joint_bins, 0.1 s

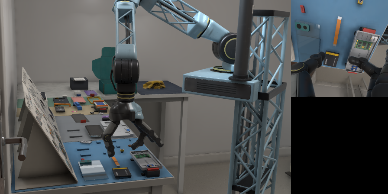R joints -37 58 52 111 -65 47 -111, 211 592 875, -1 0 -100, -54 -84 1, 63, tips 0 -52 176, 30 124 157, 0 34 162, -30 125 157. Torso joints 572. Base. Camera -504 1652 1336, 50 -84 -21, -85 -52 3

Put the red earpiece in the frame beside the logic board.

130 129 128 126 128 129 123 73 128 131 124 128 128 128 128 126 128 128 128 128 128 128 128 128
